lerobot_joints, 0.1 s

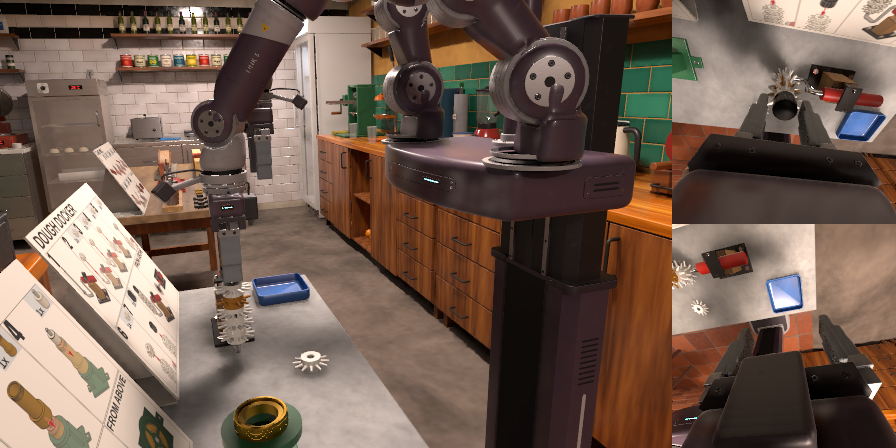R joints 8 9 23 114 1 35 -8, 379 -232 277, 0 1 -100, 0 -100 -1, 94. L joints -22 38 26 81 0 35 -161, 471 24 164, 0 0 -100, -4 -100 0, 44. Torso joints 825. Base. Camera 519 760 420, -28 -93 -26, -96 29 -3
{"right_j1.pos": 7.9, "right_j2.pos": 8.5, "right_j3.pos": 22.7, "right_j4.pos": 113.6, "right_j5.pos": 0.7, "right_j6.pos": 35.1, "right_j7.pos": -8.4, "right_grip.pos": 100, "left_j1.pos": -21.7, "left_j2.pos": 38.5, "left_j3.pos": 25.7, "left_j4.pos": 81.0, "left_j5.pos": 0.3, "left_j6.pos": 34.5, "left_j7.pos": -160.6, "left_grip.pos": 47, "t1.pos": 824.9, "forward.pos": 0.0, "left.pos": 0.0, "turn_left.pos": 0.0}

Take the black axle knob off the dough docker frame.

{"right_j1.pos": 7.9, "right_j2.pos": 8.5, "right_j3.pos": 22.7, "right_j4.pos": 113.6, "right_j5.pos": 0.7, "right_j6.pos": 35.1, "right_j7.pos": -8.4, "right_grip.pos": 100, "left_j1.pos": -21.8, "left_j2.pos": 38.7, "left_j3.pos": 25.6, "left_j4.pos": 80.7, "left_j5.pos": 0.4, "left_j6.pos": 35.0, "left_j7.pos": -160.3, "left_grip.pos": 47, "t1.pos": 824.9, "forward.pos": 0.0, "left.pos": -0.1, "turn_left.pos": 0.0}
